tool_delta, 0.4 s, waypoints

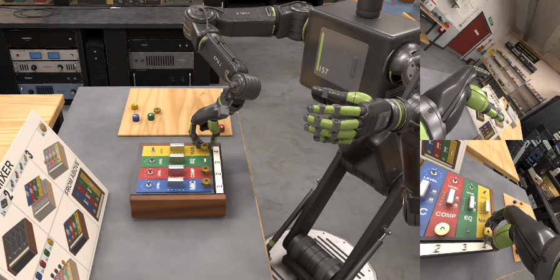R -3 687 1011, 1 100 -1, -92 1 38, 17, tips 14 30 124, 24 63 125, 6 62 125, -10 43 56, -22 42 51. L 195 363 676, -95 -9 29, 28 13 95, 96, tips 15 12 123, 21 -106 124, 4 -106 125, -13 -107 122, -28 -104 102. Base. Camera 782, 1 55 83, 100 -2 0

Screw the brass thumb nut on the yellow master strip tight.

R501500500498499526513t500492500i500508500m500507500r500499501l501499501 L500499500500500500500 B500500500
